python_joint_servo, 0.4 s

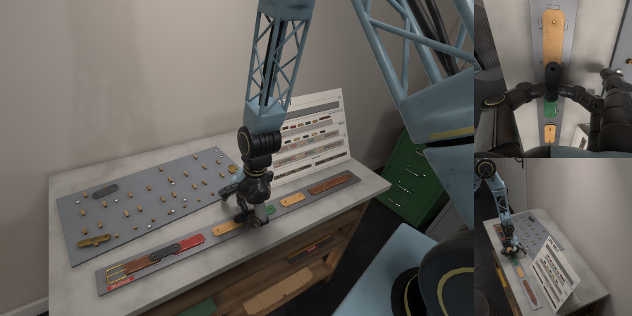R joints 12 41 -1 133 3 4 -4, 511 -111 30, 4 -2 -100, 97 -23 5, 18, tips 0 -24 158, 30 96 176, 0 18 160, -30 95 176. Torso joints 551. Camera 161 298 633, 57 -57 -59, -67 -74 6
arm.servo_j([0.215, 0.713, -0.022, 2.320, 0.058, 0.062, -0.061])
arm.gripper.move(0.018)
arm.move_thumb(0.000, -0.024, 0.158)
arm.move_index(0.030, 0.096, 0.176)
arm.move_middle(0.000, 0.018, 0.160)
arm.move_ring(-0.030, 0.095, 0.176)
torso.move(0.551)

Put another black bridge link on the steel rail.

arm.servo_j([0.198, 0.723, -0.034, 2.321, 0.061, 0.048, -0.056])
arm.gripper.move(0.003)
arm.move_thumb(0.000, -0.019, 0.156)
arm.move_middle(0.000, 0.010, 0.157)
